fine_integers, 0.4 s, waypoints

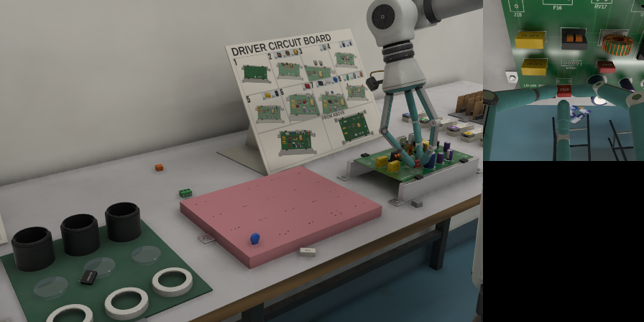R 210 -572 64, -33 14 -93, -78 -59 18, 14, tips 0 -14 200, 13 9 200, -9 5 198. Base. Camera 47 425 457, 46 -80 -38, -87 -50 0
20961,-57176,6416,27247,-14083,-5665,1410,0,-1434,19978,1329,911,19974,-852,502,19792,0,0,0

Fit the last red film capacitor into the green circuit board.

21013,-57251,6117,27344,-13950,-5881,55,0,-922,19865,984,289,19737,-847,438,19759,1,3,2
